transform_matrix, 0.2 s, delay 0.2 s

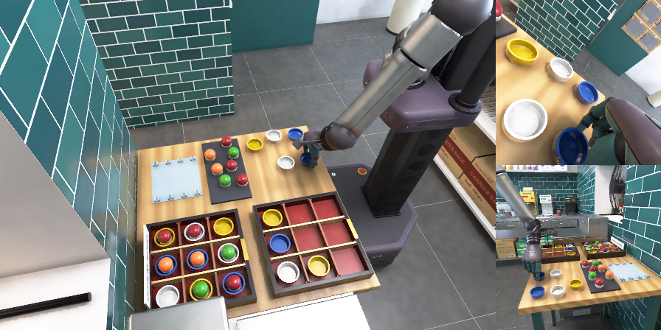R 370 141 25, 0 0 -100, 8 -100 0, 31, tips 15 14 124, 15 78 125, 6 44 71, -10 40 63, -21 39 57. Base. Camera 659 815 831, -8 -64 -77, -99 13 0
matrix: 0.997 0.078 0.000 0.370 0.078 -0.997 0.002 0.141 0.000 -0.002 -1.000 0.025; gripper: 0.031; thumb: 0.015 0.014 0.124; index: 0.015 0.078 0.125; middle: 0.006 0.044 0.071; ring: -0.010 0.040 0.063; little: -0.021 0.039 0.057
base: 0.000 0.000 0.000

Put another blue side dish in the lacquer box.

matrix: 0.985 0.170 -0.003 0.377 0.170 -0.985 0.000 0.165 -0.003 -0.001 -1.000 0.067; gripper: 0.016; thumb: 0.016 0.027 0.123; index: 0.016 0.066 0.123; middle: 0.006 0.044 0.066; ring: -0.010 0.041 0.058; little: -0.021 0.040 0.053
